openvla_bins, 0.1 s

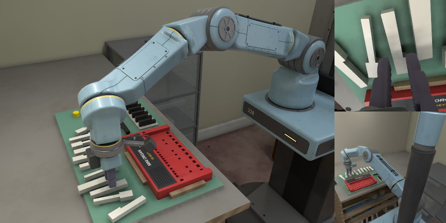R -128 158 661, -1 87 49, -46 -44 77, 18. Base. Camera 514, 0 -87 -49

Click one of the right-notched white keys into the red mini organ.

128 131 130 128 128 128 62 128 128 128
